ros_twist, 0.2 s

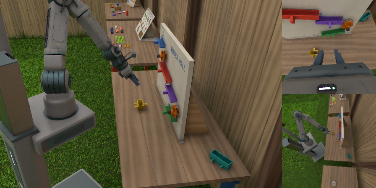R 487 -88 283, 48 -36 -80, -60 -80 0, 36. Base. Camera -401 -986 967, 61 60 -52, 71 -71 2

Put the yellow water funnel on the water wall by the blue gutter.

twist: {linear: {x: -0.002, y: -0.003, z: -0.085}, angular: {x: 0.00, y: 0.00, z: 0.00}}
gripper: {position: 0.036}
cmd_vel: {linear: {x: 0.000, y: 0.000}, angular: {z: 0.00}}
